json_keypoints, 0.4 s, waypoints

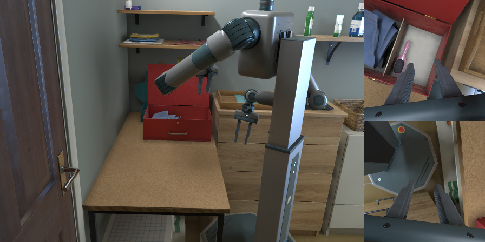R 129 -30 852, 5 19 -98, 95 30 11, 44. L 431 -106 1069, 25 -25 -94, -47 -88 10, 43. Base. Camera -532 1492 1548, 54 -77 -34, -81 -58 2
{"right": {"points": [122.7, -53.1, 969.3, 98.6, -39.6, 848.2, 159.0, -20.4, 855.2]}, "left": {"points": [400.8, -76.3, 1181.0, 416.3, -133.5, 1072.0, 445.9, -78.4, 1065.5]}, "base": [0.0, 0.0, 0.000]}

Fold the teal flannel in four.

{"right": {"points": [122.9, -52.9, 969.2, 98.9, -39.5, 848.2, 159.3, -20.3, 855.1]}, "left": {"points": [401.1, -76.1, 1181.0, 416.3, -133.2, 1071.9, 446.0, -78.2, 1065.4]}, "base": [-5.7, 2.4, -0.078]}
